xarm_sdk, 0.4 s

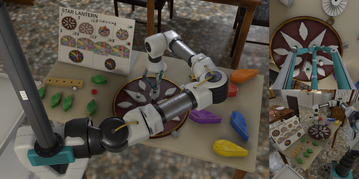R 496 -397 59, 0 0 -100, -34 -94 0, 0, tips 0 -4 200, 6 4 200, -5 4 201. Base. Camera -511 -263 1304, 63 -2 -78, -8 -100 -4
arm.set_servo_cartesian([495.5, -396.6, 59.2, -179.8, -0.2, -19.7])
arm.set_gripper_position(0)
arm.move_thumb(0.0, -3.7, 200.1)
arm.move_index(6.0, 3.7, 199.9)
arm.move_middle(-5.1, 4.3, 200.6)
base.move(0.0, 0.0, 0.0)

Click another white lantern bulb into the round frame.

arm.set_servo_cartesian([494.9, -396.9, 39.9, -179.9, 0.0, -19.7])
arm.move_thumb(0.0, 5.2, 197.1)
arm.move_index(-4.1, -2.4, 196.0)
arm.move_middle(6.0, -3.9, 195.6)
